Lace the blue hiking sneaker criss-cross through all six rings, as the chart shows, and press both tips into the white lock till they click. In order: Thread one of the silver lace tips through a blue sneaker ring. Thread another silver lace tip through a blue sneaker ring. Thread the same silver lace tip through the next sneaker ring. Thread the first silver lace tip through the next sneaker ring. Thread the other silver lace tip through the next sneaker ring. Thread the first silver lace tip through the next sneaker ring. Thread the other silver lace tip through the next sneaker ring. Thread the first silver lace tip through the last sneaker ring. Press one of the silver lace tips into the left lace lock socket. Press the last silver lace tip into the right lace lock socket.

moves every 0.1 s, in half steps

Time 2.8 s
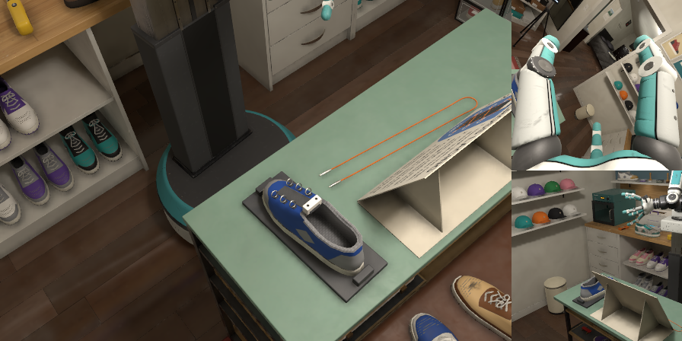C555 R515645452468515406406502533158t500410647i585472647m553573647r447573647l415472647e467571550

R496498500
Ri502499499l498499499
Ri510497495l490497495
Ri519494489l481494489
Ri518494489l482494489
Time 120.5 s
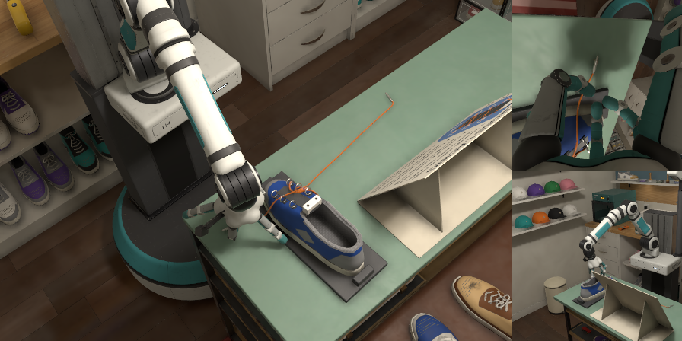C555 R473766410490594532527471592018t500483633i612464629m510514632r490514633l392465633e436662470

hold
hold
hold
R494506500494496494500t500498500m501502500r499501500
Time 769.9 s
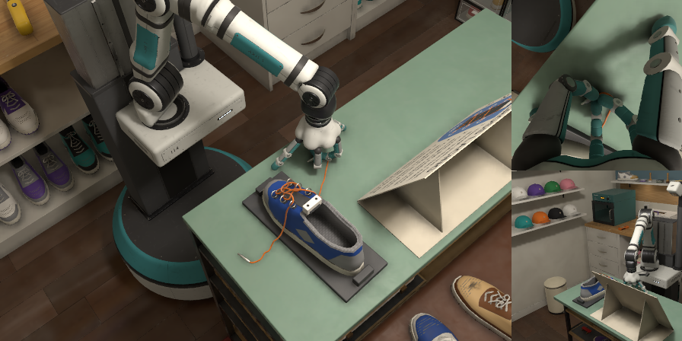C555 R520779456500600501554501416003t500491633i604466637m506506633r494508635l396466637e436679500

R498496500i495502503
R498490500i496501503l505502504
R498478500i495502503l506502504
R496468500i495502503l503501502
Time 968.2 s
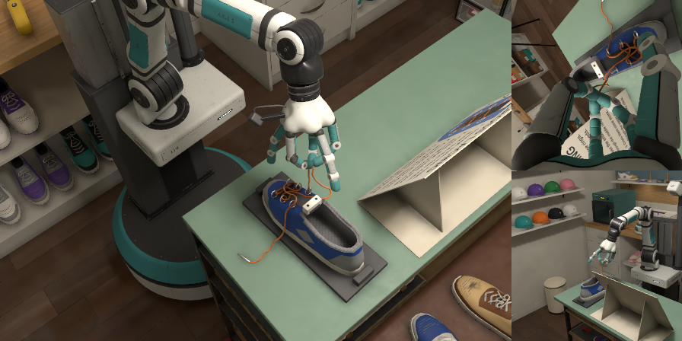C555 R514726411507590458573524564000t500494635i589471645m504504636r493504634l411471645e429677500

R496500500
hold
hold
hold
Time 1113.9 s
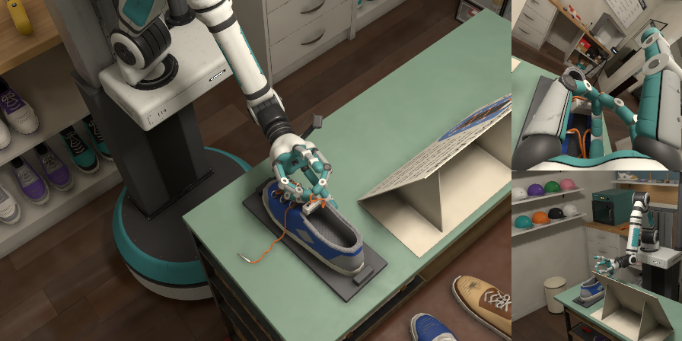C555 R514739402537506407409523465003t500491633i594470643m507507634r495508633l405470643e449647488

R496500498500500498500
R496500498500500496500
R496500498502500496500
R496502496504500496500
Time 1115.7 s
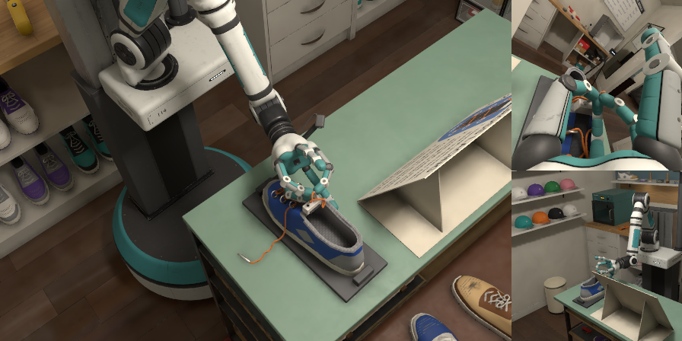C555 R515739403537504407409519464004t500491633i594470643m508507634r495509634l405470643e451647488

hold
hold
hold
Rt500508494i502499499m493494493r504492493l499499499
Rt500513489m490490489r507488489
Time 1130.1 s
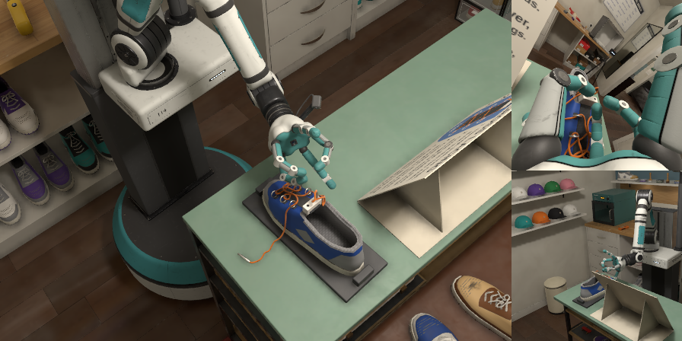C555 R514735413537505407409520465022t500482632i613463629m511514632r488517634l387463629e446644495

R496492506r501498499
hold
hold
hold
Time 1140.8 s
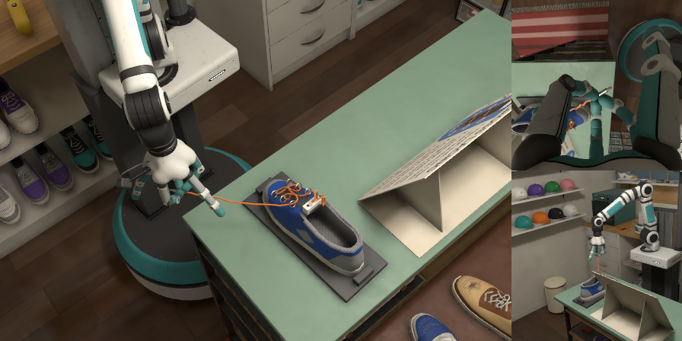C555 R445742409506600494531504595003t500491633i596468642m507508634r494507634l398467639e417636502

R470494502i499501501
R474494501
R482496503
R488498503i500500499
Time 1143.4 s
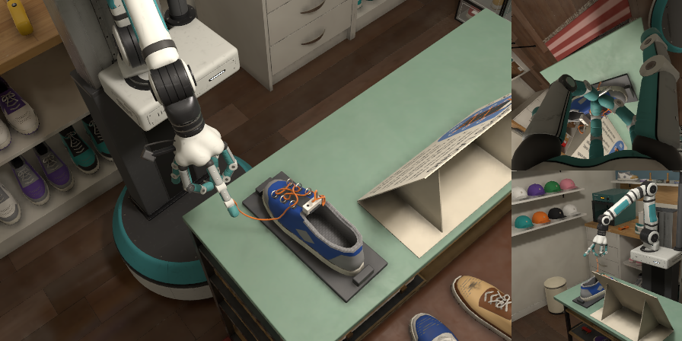C555 R465735408518595473571506570003t500491633i594469643m507508634r494507634l398467639e415636510

R572480496491536474500
R568480496493534474500
R562484497493532476500
R546488496495524482500
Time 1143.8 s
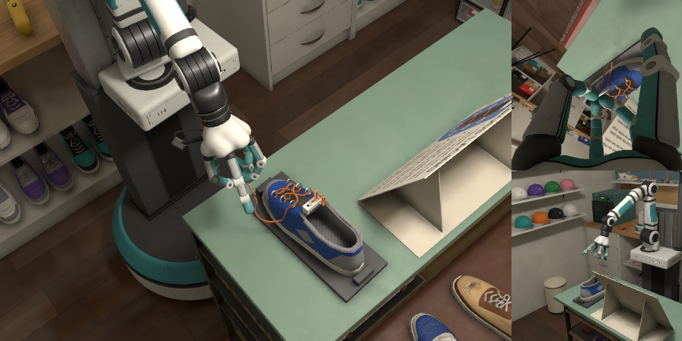C555 R479731407525589463586497551003t500491633i594469643m507508634r494507634l398467639e415636510

R532492496495516486500
R521494487485508483500
R517498477473502479500
R515498473467500478500
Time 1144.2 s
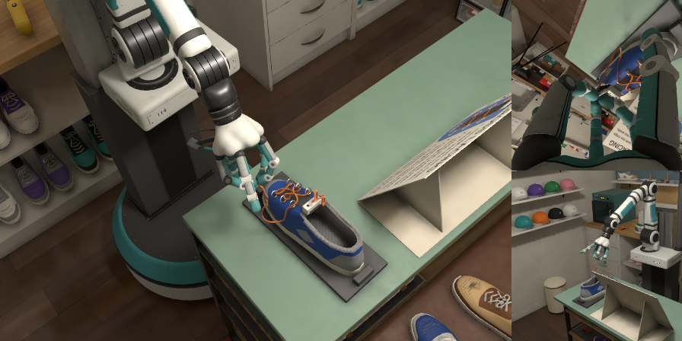C555 R487730403533580450590490543003t500491633i594469643m507508634r494507634l398467639e415636511

R519498471467498478500
R520500469467498478500
R518500467467500478500
R518500469469500480500
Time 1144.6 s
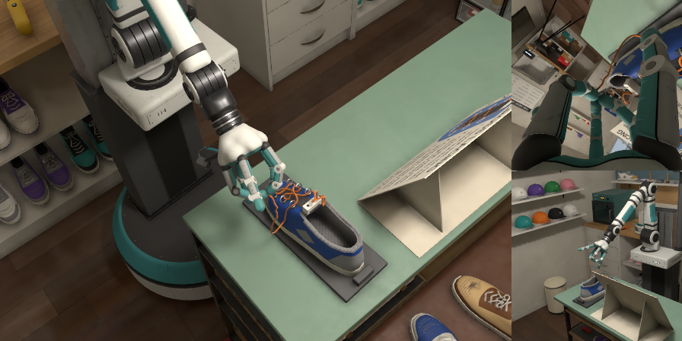C555 R492729396545558432588486546003t500491633i594469643m507508634r494507634l398467639e417636508

R517500473473500481500
R513500475475500483500
R513500477477500485500i501500499
R511500479479500487500l499500499
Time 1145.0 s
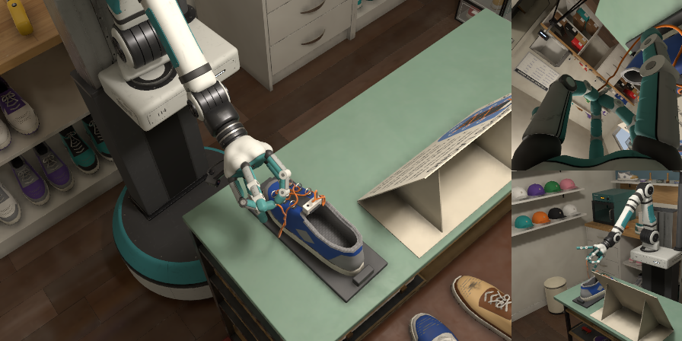C555 R496729390551540424586484549003t500491633i594469643m507508634r494507634l398467639e422637501

R509500484483500489500i502499498
R504498492i503499498l498499498
R500498498i504499498l496498497
R498498500498500498500
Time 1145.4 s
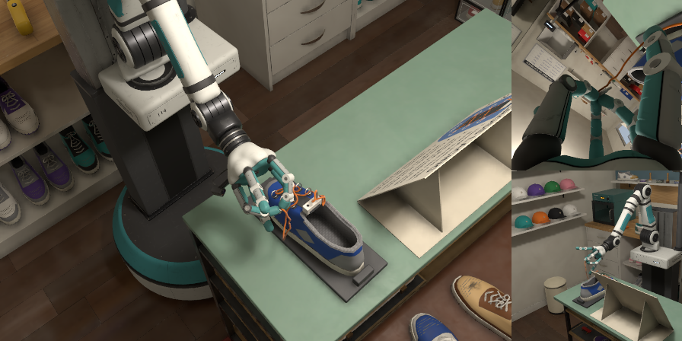C555 R498728387553530421585484551003t500491633i597469641m507508634r494507634l400467640e424638497

Ri502499499
hold
hold
hold
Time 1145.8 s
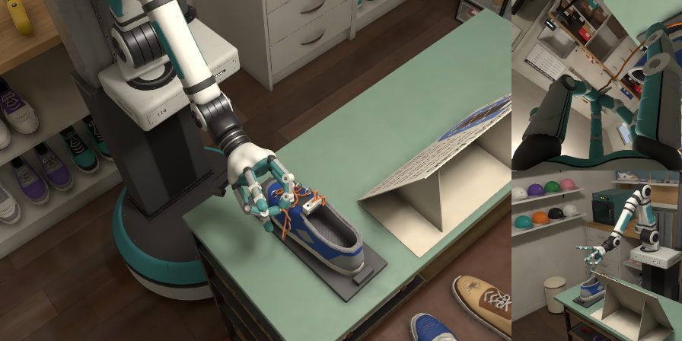C555 R498728387553529421585484551003t500491633i598468640m507508634r494507634l396466637e425638496

hold
R504500502498490502500
R510502501496480504500
R516504501494470506500
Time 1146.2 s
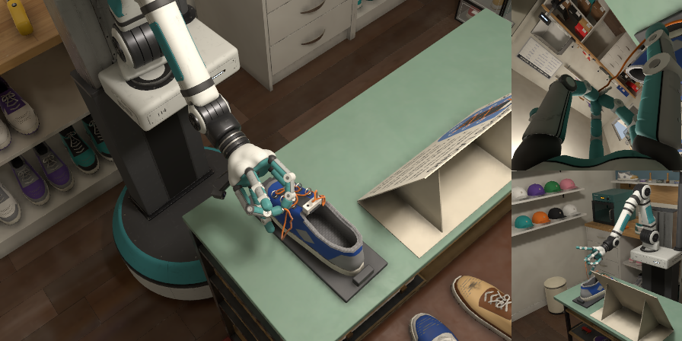C555 R499729387557529423582485555003t500491633i598468640m507508634r494507634l396466637e425638495

R520504505492462506500
R522506509490458509500
R525508515487460511500
R523506519485468511500i498501501m496496497l501501500
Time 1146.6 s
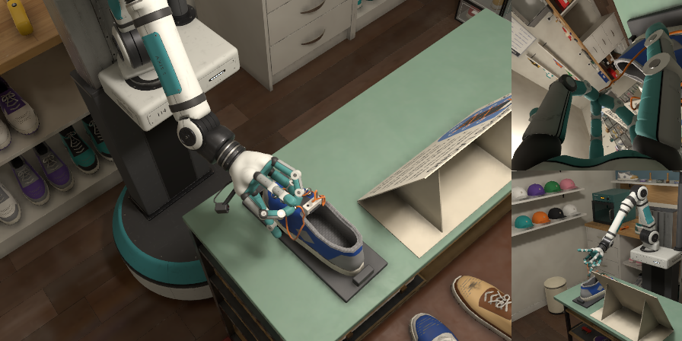C555 R506730390576529442561496579003t500491633i598468640m507508634r494507634l396466637e426639489

R519506523485478511500i497501502l501501501
R515502521486488509500m497497497l501501501
R509500518490492507500i500501500l503501502
R505500510494494502500i502500499l500500499
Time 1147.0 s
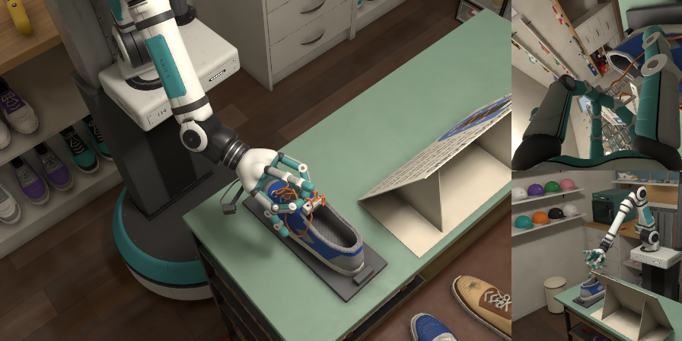C555 R509732394580529448552508585003t500491633i596469642m507508634r494507634l396467637e426640489

R500498504i503499498l498499498
Rl501500500
Rl503501502
hold
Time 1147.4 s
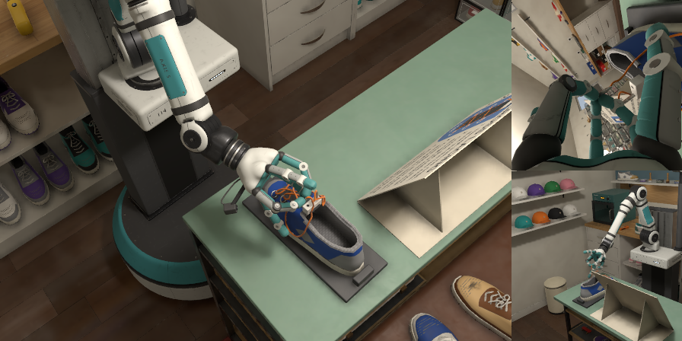C555 R510732395581528449550509586003t500491633i599468640m507508634r494507634l399467638e426640488

hold
hold
hold
R498500504498498498500
R500504506496496496500
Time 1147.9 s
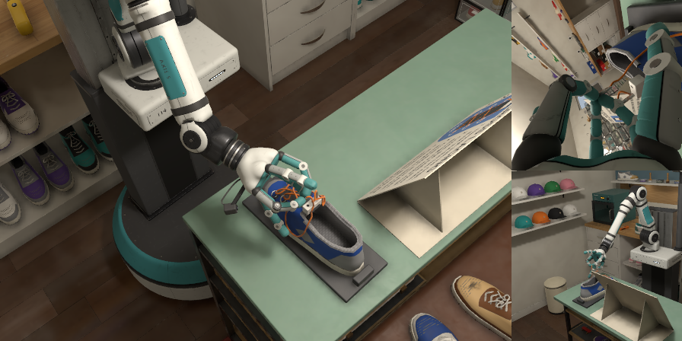C555 R510732395582527450550510586003t500491633i599468640m507508634r494507634l400468639e427640488

R503508510494492494500
R507512514490486493500
R507514516489484491500
R505516518489486491500
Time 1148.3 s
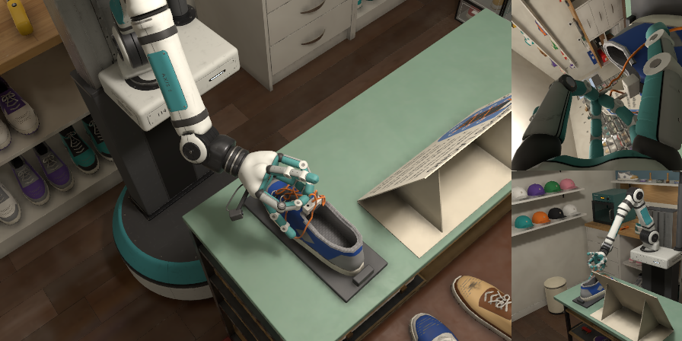C555 R512734398587520456543513590003t500491633i599468640m507508634r494507634l400468639e429642482

R503514514492488492500
R503510510494490494500
R500508508496494496500
R500506506496496498500
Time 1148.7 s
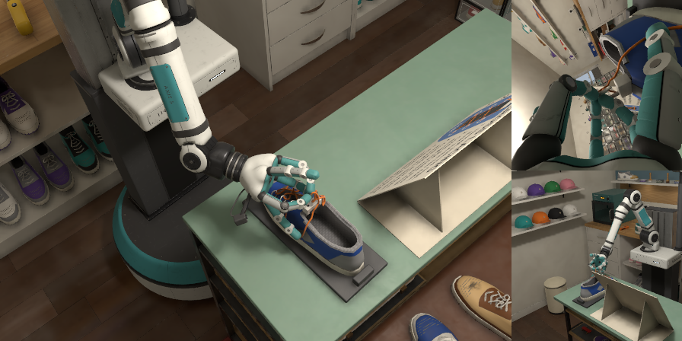C555 R513737400591514461537516592003t500491633i599468640m507508634r494507634l400468639e431645477

R500504504
hold
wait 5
R498500502
hold
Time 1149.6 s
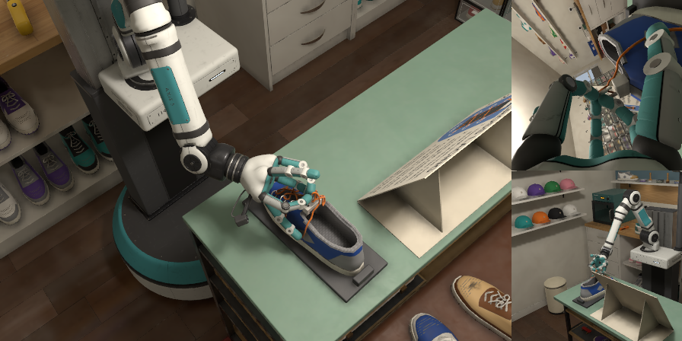C555 R513738400591514462536517592003t500491633i599468640m507508634r494507634l400468639e431645476

R498502502
R498502502
R498504500
hold
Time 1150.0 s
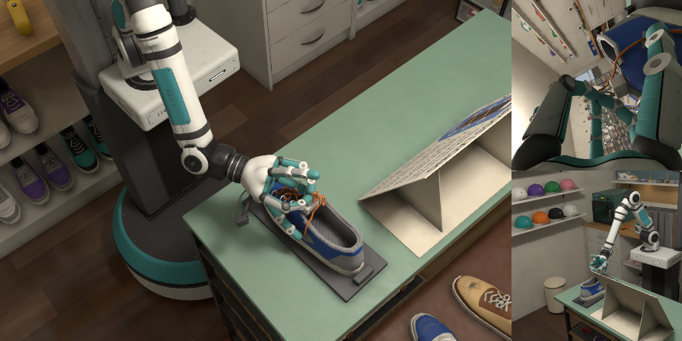C555 R513739401591514462536517592003t500491633i599468640m507508634r493507634l400468639e432645475

R496502500
R496502502
Ri499500501l502501501
Ri497501501l504501502
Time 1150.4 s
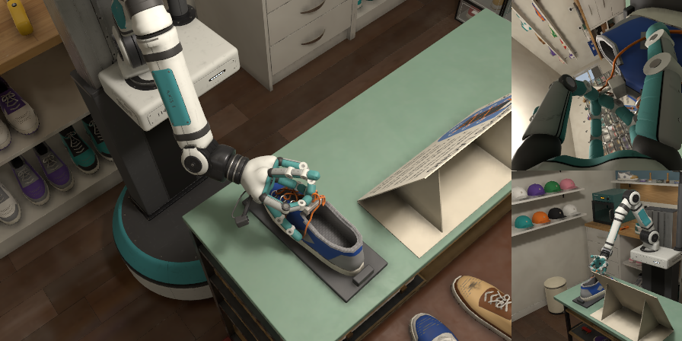C555 R513739401591514462536517592003t500491633i599468640m506508634r493507634l400468639e432646475

Ri497501502l504501503
Ri497501502l503501502
Ri498501501l503501502
hold
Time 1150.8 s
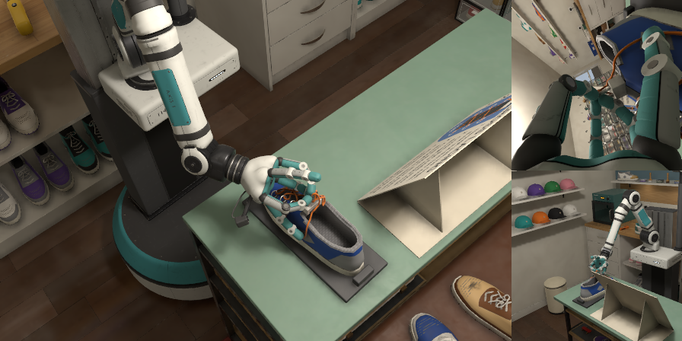C555 R513739401591514462536517592003t500491633i594470642m506508634r493507634l406469643e432646475

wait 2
R496502500
Ri499500501l501500500
R494502498
R492504498
R492504498
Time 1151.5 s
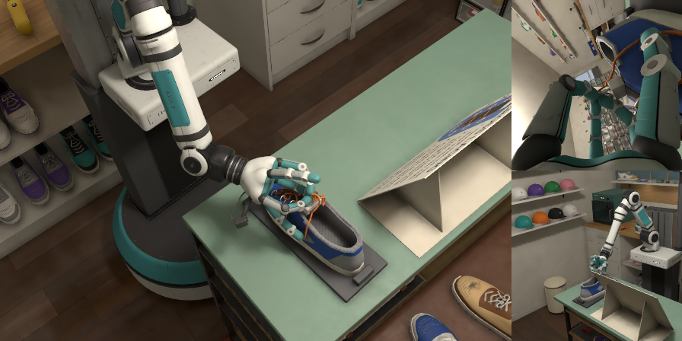C555 R513739400591513462536517592003t500491633i594470643m506508634r493507634l407470643e432646475

R492504498
R492502498
R492502498
hold
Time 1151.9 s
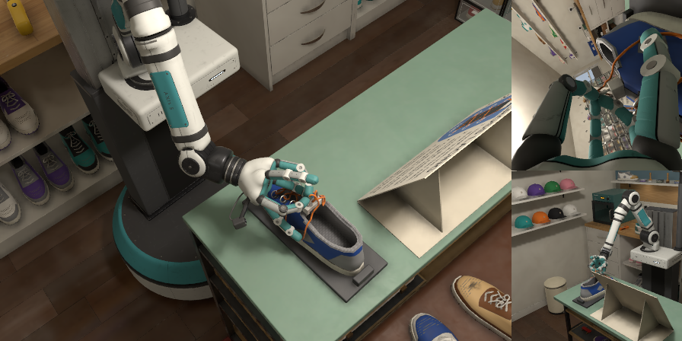C555 R512740400591513462536517592004t500491633i593470643m505509634r492507634l407470643e431646474

hold
hold
R496502500
hold
hold
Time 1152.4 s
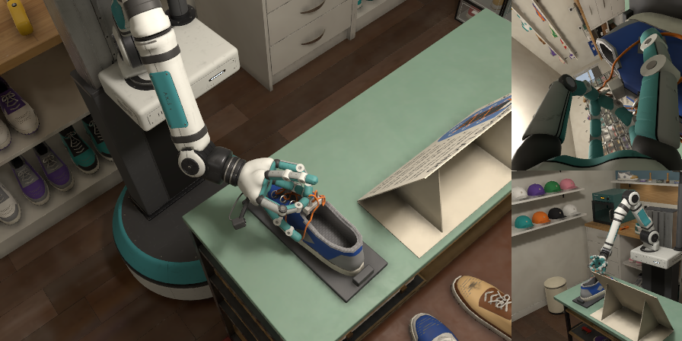C555 R512740400591513462536517592004t500491633i593470643m505510634r492507634l407470643e431646474

hold
Rt500508494i502499498m496492493r507494494l498499499
Rt500513489m493488489r510491490
R496504500t500516486i499500500m492486486r512488487l500500501
Ri497501502l503501502
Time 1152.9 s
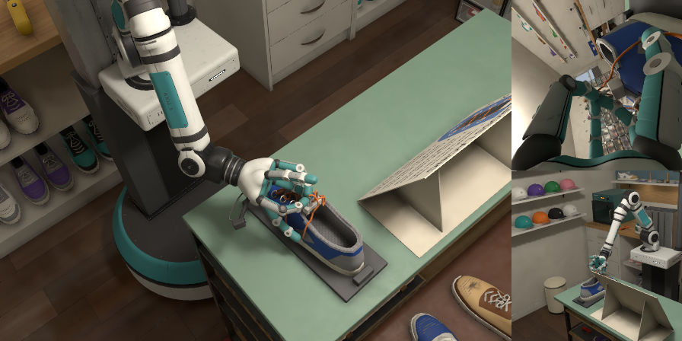C555 R512740400591513462536517592004t500492633i594469642m504509634r492507633l405469642e431646474

R496508500l504502502
R496510500i497501502l502501501
R496512500i497501501l502501501
R496516502
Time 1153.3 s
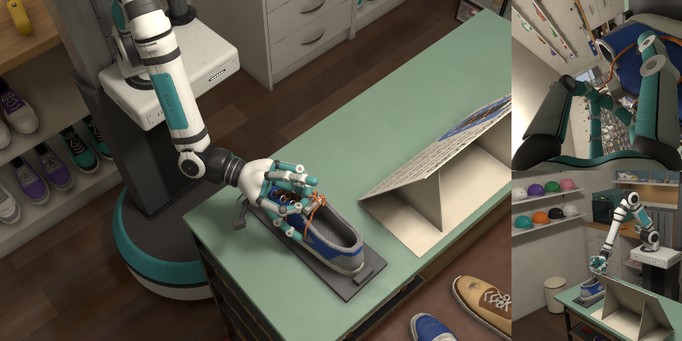C555 R512740400591513462536517592003t500492633i591470644m504510634r492507633l409470644e432646473

R496518502
R498514500
R496514502
R498516502
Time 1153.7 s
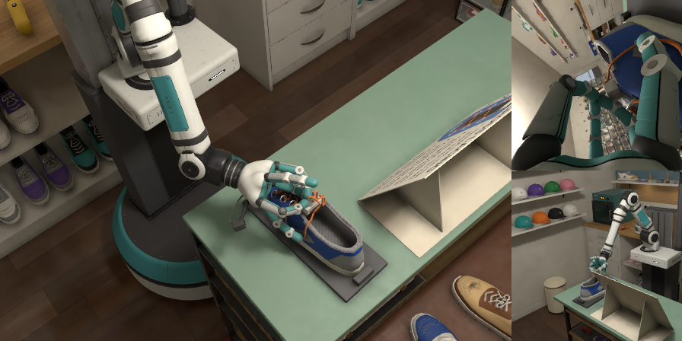C555 R512742400591512462536517592003t500492633i589471645m504509634r492507633l410471645e432647472

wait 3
R498514502
R498512502
R498508502
R498504502
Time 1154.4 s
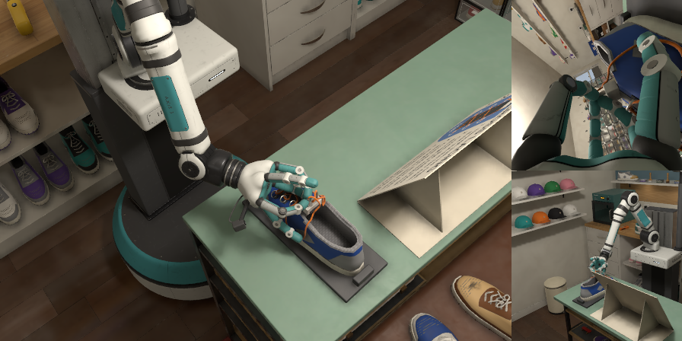C555 R512742400591513462536517592004t500492633i589471645m503509634r491507633l410471645e432647472

R498502502
R498498502
hold
R498496502
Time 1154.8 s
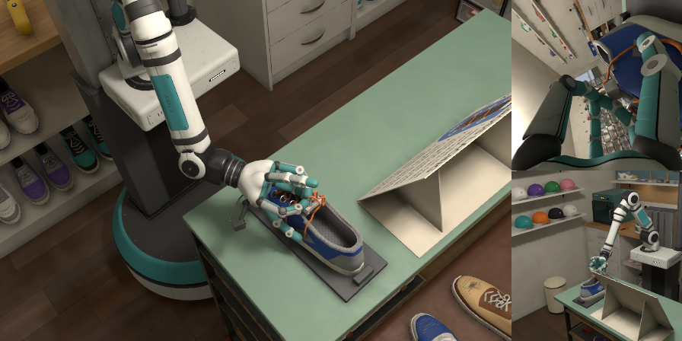C555 R512742400591514462536517592003t500492633i589471645m504509634r492507633l410471645e432647473

hold
hold
hold
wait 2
Rt500514487i502500499m493487487r511489488l499500499
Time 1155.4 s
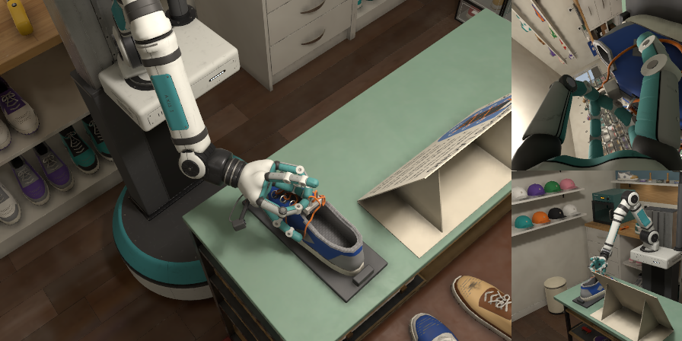C555 R512741400591514462536517592003t500492633i589471645m504509634r492507633l410471645e432647473

R496498500t500505492i511497494m498493492r506496493l490497494
Rt500496498i515495491m503501497r501503498l482494488
Rt500492499i518494488m505504498r499506499l483494489
R496500502t500492501i514495490m506504499r498507501l488496491
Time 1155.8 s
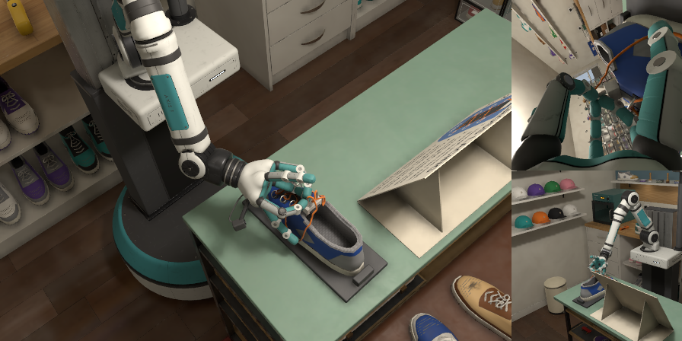C555 R512741400591514462536517592008t500488631i603467637m507511632r492509631l395466636e432647473

R496500502i510497492m503503500r498505501l492498494
R494496502t500499501r499502501
R490494505l496499496
R484490505
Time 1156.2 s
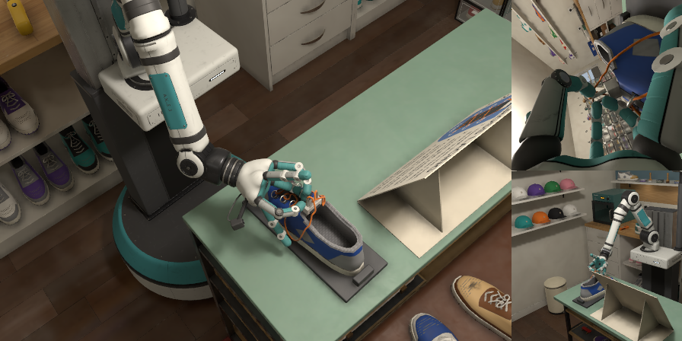C555 R511741400591514462536517592017t500484633i613464629m510513632r490513633l389464631e431646474

R480486507
R476480507l498499498
R470478506
R468476506l496498496
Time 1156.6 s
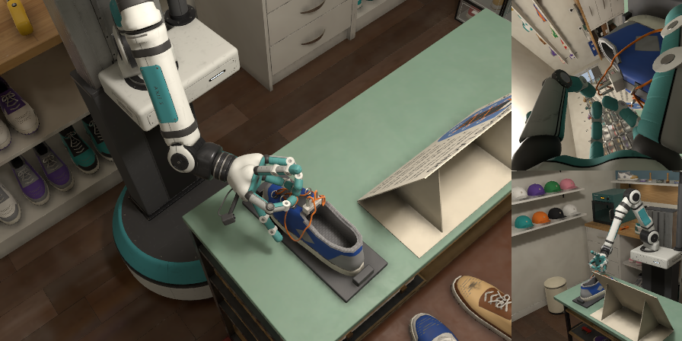C555 R505737402591514462536517592017t500484633i613463629m510513632r490513633l390464632e428644478

R470476506l497499497
R476480505
R484486505
R492494502
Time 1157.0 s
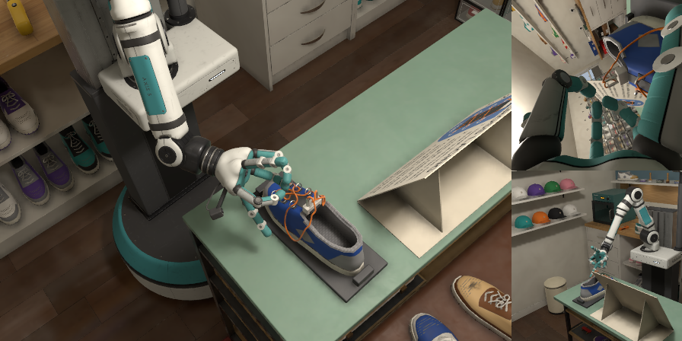C555 R501733403591514462536517592017t500484633i613463629m510513632r490513633l387463629e424642482

R496496500
hold
hold
R490494501504496504500t500498500m501501501r499501500
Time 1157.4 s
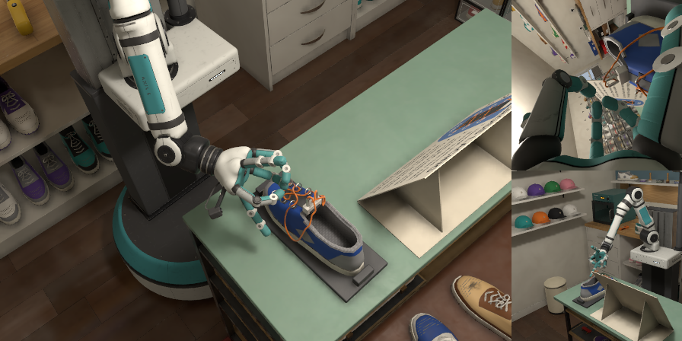C555 R500733403591514462536517592017t500484633i613463629m510513632r490513633l387463629e424641482

R478490499509492510500t500495500m503504501r497504500
R460486496513486517500t500491500m505507500r495507500
R448482497517480525500t500490500m506509500r494509500
R442482511522478533500t500489500m507509500r493509500
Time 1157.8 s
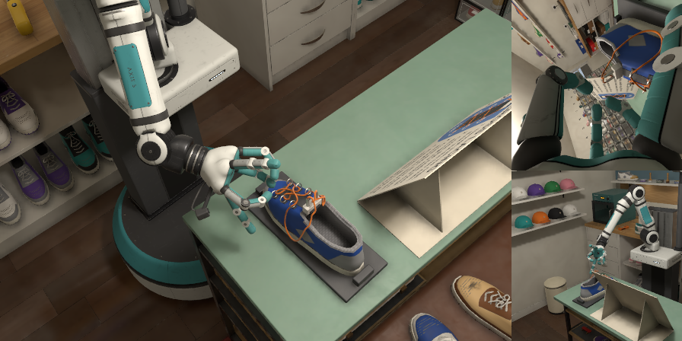C555 R494731402592525471527513596029t500477633i613463629m513518633r487518633l387463629e420639487

R445488527522480539500t500489504m507509504r493509504
R452494539518482541500t500490507m507510508r493510508
R458498544514486539500t500489510m506509510r494509510
R470500538512490529500t500489510m507509510r494509510
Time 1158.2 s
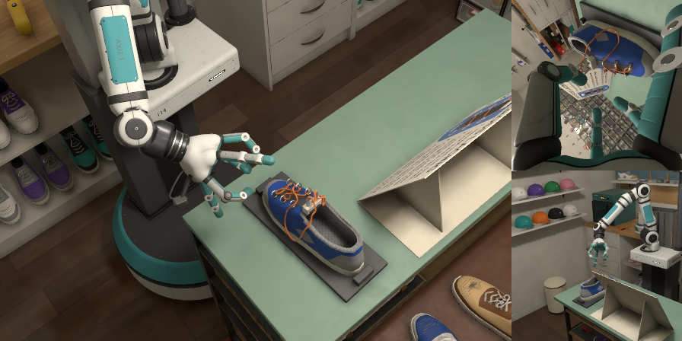C555 R482730410582557490510502599060t500462640i613463629m522531640r478531640l387463629e416637499

R481500525507492520500t500489507m507509507r493509507
R491500513505496510500t500490503m507509504r493509504
R496500504502498504500t500490500m506509501r493509501
Rt500489500m507509500r493509500
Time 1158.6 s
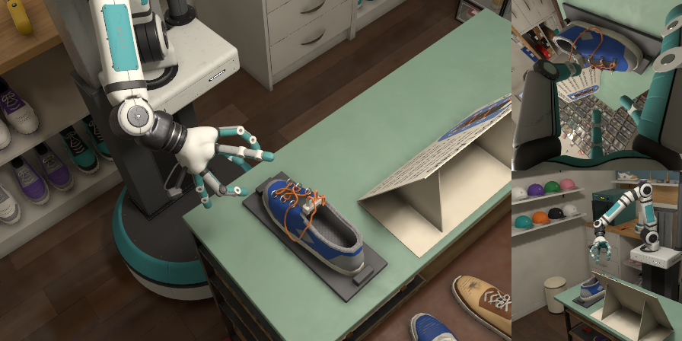C555 R479731414576564495507499600087t500449647i613463629m530542647r470542647l387463629e416636502

R500498500t500488500m507510500r493510500
Rt500488500m507510500r493510500
Rt500488500m507510500r493510500
Rt500489500m507510500r493510500
